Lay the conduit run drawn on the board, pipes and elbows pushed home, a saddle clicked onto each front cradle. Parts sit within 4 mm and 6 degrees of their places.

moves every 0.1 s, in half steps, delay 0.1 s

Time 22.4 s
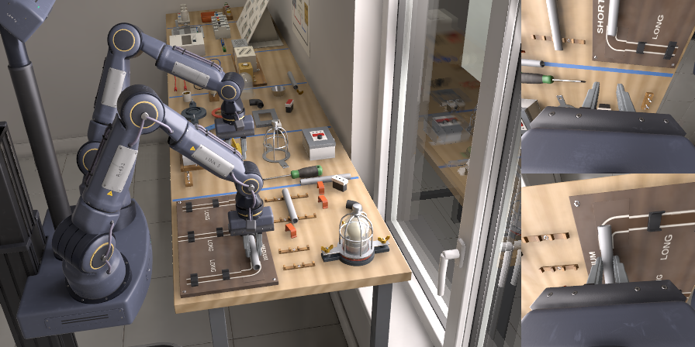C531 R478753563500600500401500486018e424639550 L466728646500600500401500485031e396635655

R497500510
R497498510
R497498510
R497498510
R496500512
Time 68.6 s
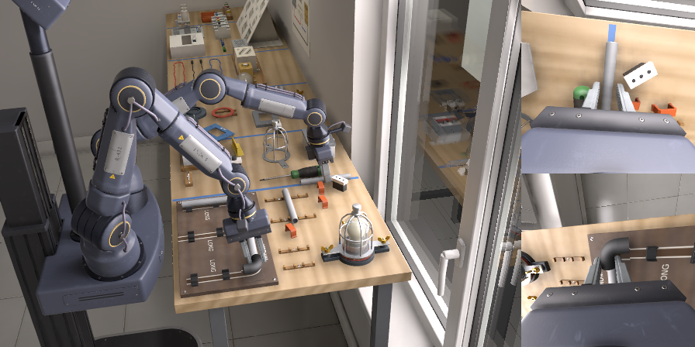C531 R481748548518598487402516485024e420631555 L534756656516599502515500401030e451673657

L498504500
hold
L498498500500500500469
hold
hold
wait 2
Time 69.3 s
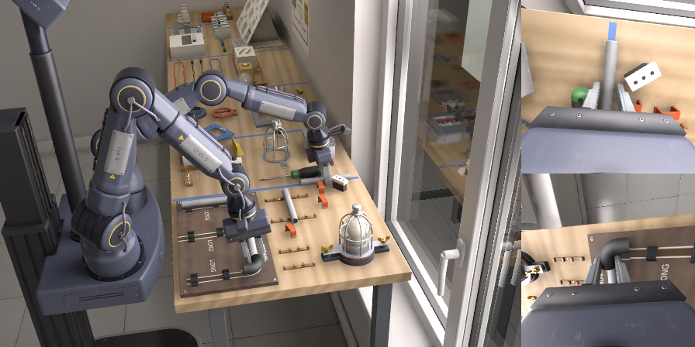C531 R481748548518598487402516485024e420631555 L534757656515599502515500401023e451673657

hold
hold
hold
R498498498500500498500 L498462500
R498496498 L496424499
L494410501
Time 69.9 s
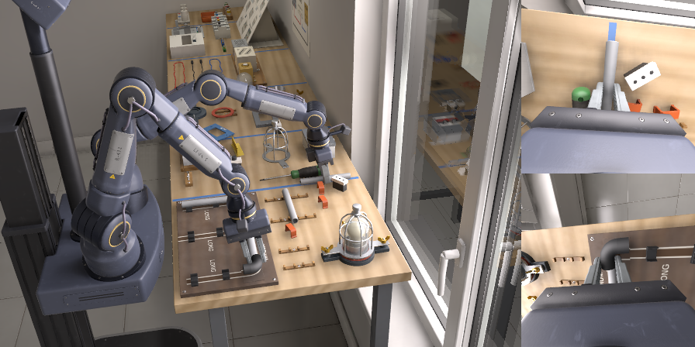C531 R481748548518598487402516485024e419631555 L535751656516599502515500401018e449670657

L490418502
L481426507
L468434511
L451446519
L435456527
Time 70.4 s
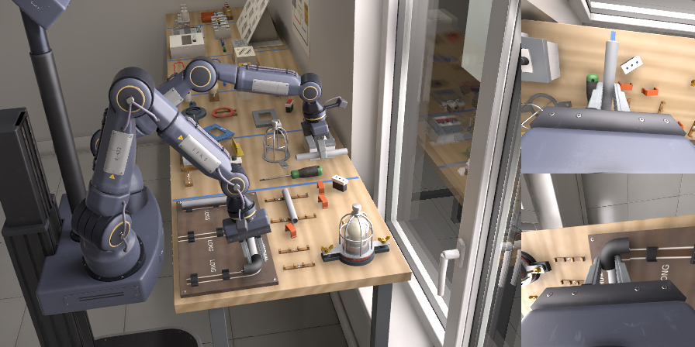C531 R481748548518598487402516485024e419631555 L529731658516599502515500401018e441658659

L420466532
L412476535
L416484534
L425490531
L434506524
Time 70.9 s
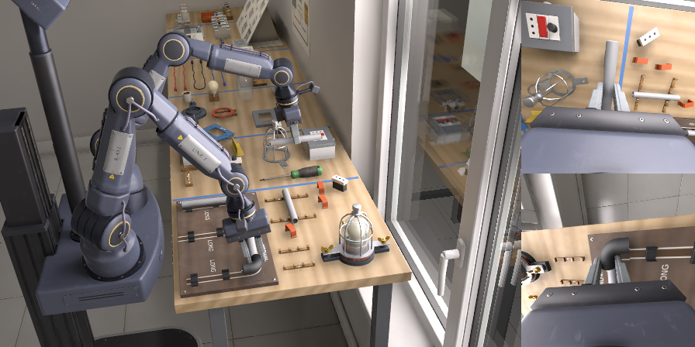C531 R481748548518598487402516485024e419631555 L508725667516599502515500401018e422642666

L444520520
L468518511
hold
hold
L498498500
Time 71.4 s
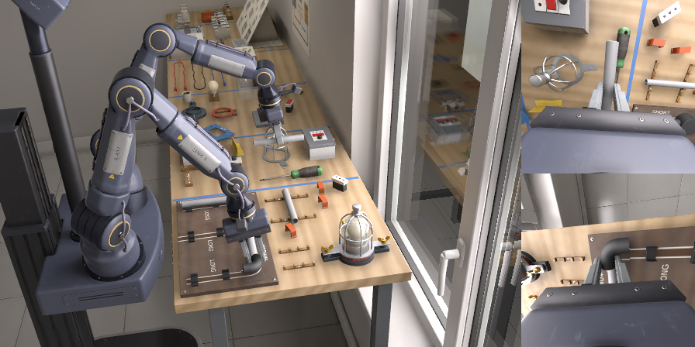C531 R481748548518597487402516485024e419631555 L499728670515599502515500401018e417640668

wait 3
R496500497
hold
hold
R498498500
hold
R498500500
R498506500
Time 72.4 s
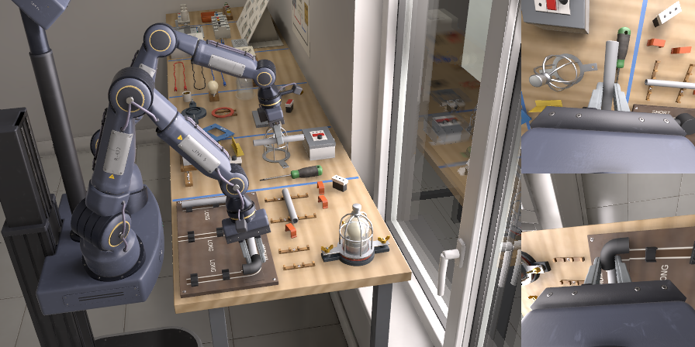C531 R481748548518597487402516485024e419631555 L499728670515599502515500401018e417640668

R498510500500502500500
R498510500
R498510500
R496510499
R496510501
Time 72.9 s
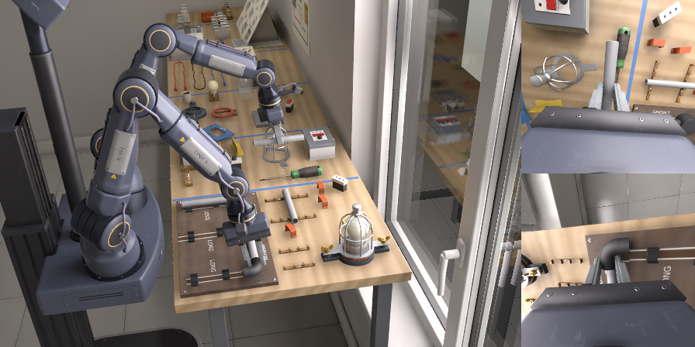C531 R481751548518598487402516486024e422632556 L499728670515599502515500401018e417640668

R497508506
R499506508
R497502508
R497498510
R496498512
